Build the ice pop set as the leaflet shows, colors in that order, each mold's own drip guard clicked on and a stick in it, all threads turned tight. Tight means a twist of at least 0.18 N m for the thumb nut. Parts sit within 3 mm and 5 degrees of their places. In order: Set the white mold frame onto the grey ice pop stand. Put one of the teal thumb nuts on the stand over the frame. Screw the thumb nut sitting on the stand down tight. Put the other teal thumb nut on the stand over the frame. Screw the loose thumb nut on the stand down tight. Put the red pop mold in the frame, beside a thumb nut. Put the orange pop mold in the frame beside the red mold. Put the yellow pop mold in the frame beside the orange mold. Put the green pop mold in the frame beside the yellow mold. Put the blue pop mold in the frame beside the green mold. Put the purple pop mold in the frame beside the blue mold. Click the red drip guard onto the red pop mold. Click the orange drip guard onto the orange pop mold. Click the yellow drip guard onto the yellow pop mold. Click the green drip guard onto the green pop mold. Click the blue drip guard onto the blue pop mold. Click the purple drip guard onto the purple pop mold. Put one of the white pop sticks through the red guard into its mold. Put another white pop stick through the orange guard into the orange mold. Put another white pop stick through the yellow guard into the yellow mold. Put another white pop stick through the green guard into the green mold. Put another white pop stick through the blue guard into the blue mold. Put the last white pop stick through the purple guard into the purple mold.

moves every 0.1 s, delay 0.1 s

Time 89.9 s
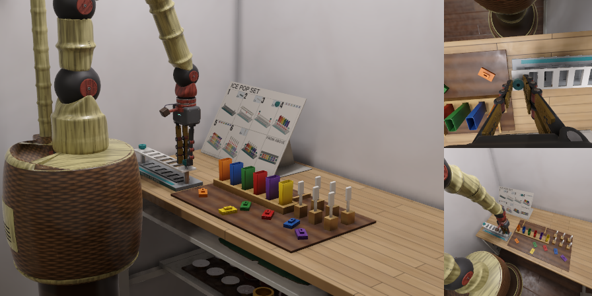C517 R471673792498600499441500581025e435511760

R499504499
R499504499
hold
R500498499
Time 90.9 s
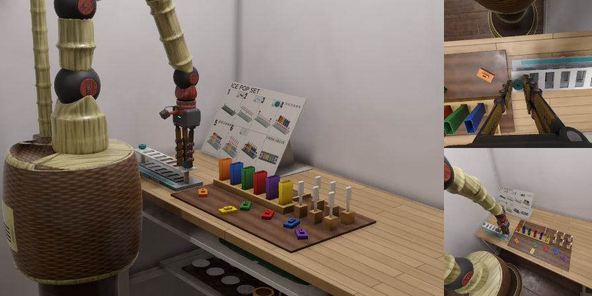C517 R471674792498600499441500581026e435512761

R500499499500513500500
R500500499500525499500
R500500499500536499500
R500500499500543500500
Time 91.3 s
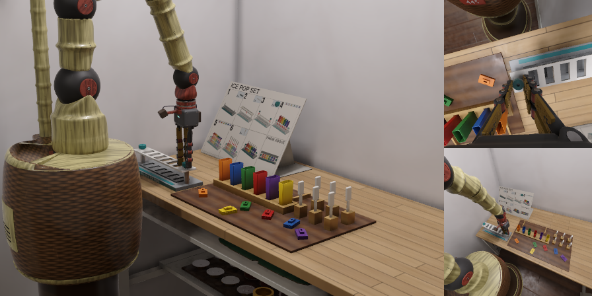C517 R471674792499600500469500595025e435512761

R500499499500546500500
R500499499499546500500
R500500499499546500500
R500499499499546500500
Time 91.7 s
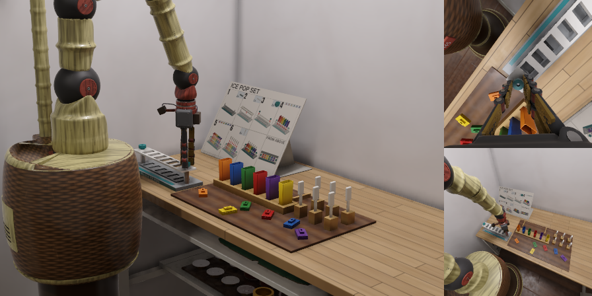C517 R471674792498600500532500595025e435512761

R500499499499546500500
R500499499499546500500
R501499499499546500500
R501499499499546500500
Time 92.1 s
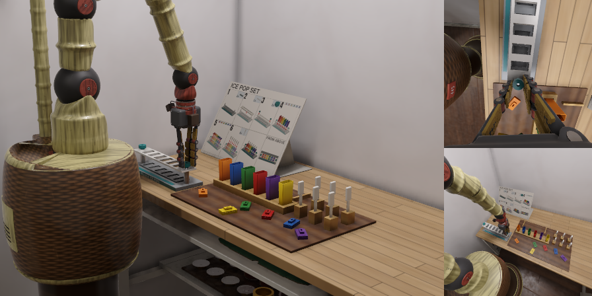C517 R470675792499600500582501557025e435512761

R501500499499547500500
R501499499499547500500
R501500499499546500500
R501499499500546501500
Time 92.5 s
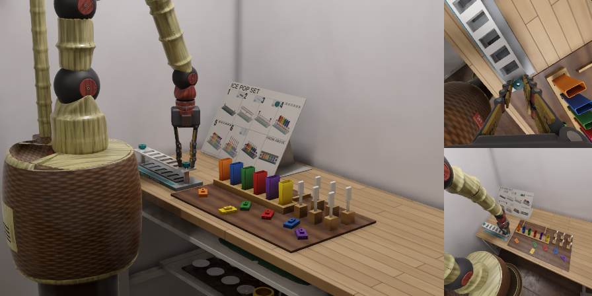C517 R470675792499600500600501496025e435512761

R501500499500544500500
R501499498500538500500
R501499498500529500500
R501499498500516500500
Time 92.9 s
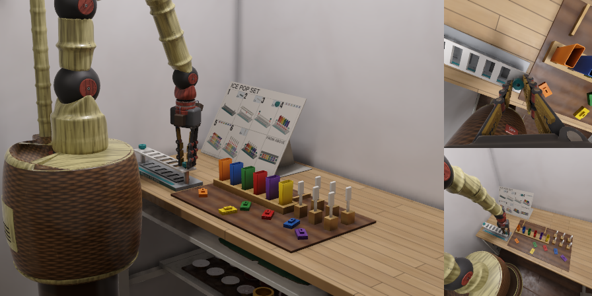C517 R470675792499600500584501446025e436512761

R501499498500506500500
hold
hold
R500498499
hold
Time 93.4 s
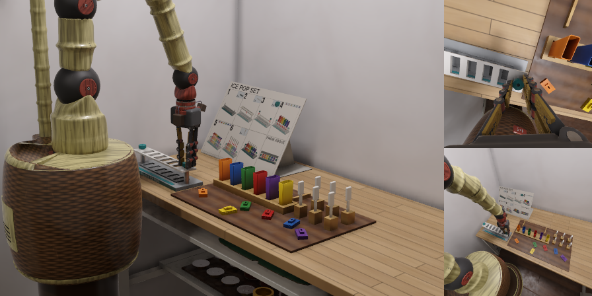C517 R470675792499600500581501441025e436512761

hold
hold
R499498499
hold
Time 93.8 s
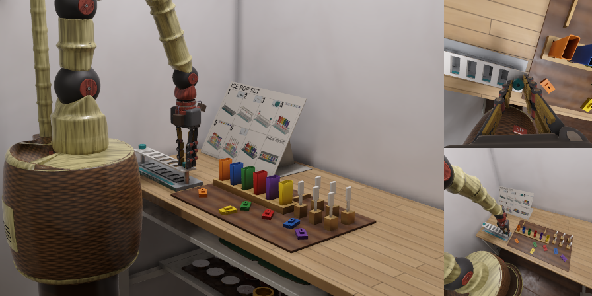C517 R470675792499600500581501441025e435512761

hold
hold
R499498499500500500510
R499498499500500500509
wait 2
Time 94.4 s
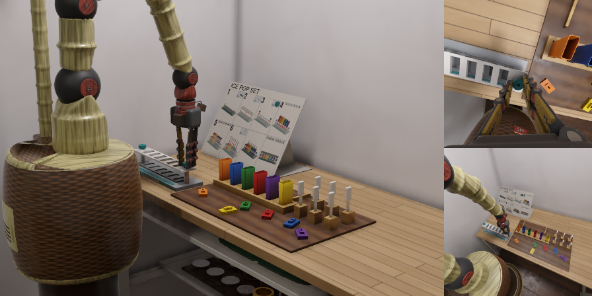C517 R470675792499600500581501441025e435512761

hold
hold
R500499498500499500500
R501499498500491500500
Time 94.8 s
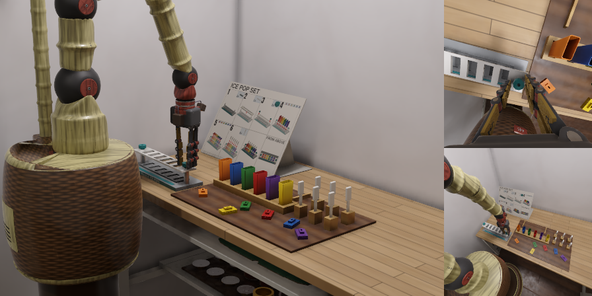C517 R470674792499600500581501441035e435512761

R501500498500479500500
R500500498500464500500
R500499498500452500500
R500498499500445500500
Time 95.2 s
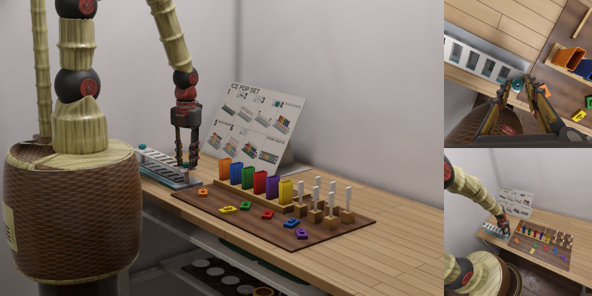C517 R471675792499600499597501474035e436512761

R499498499501443500500
R499499499501443500500
R499499498501443500500
R500498499500442500500
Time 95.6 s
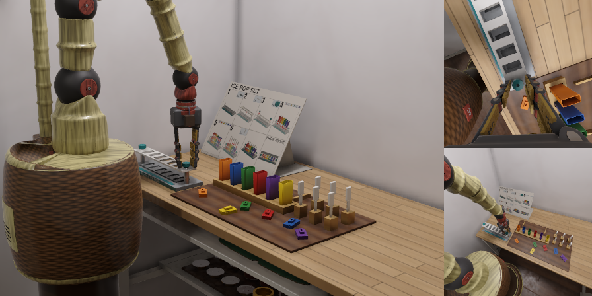C517 R471675792499600500586501551035e436512761

R500498499500442500500
R500498499500443500500
R499499498500443500500
R499499498501443500500
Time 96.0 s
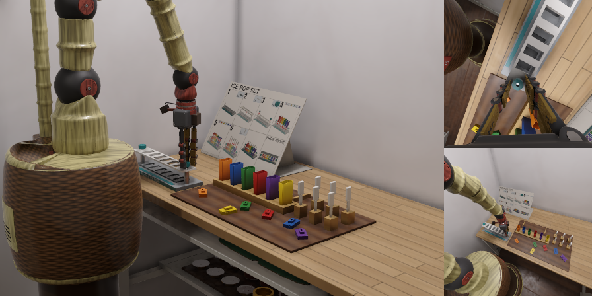C517 R471675792499600499523501597035e435512761

R499499499501443500500
R500498499500443500500
R500498499500442500500
R500498499500443500500
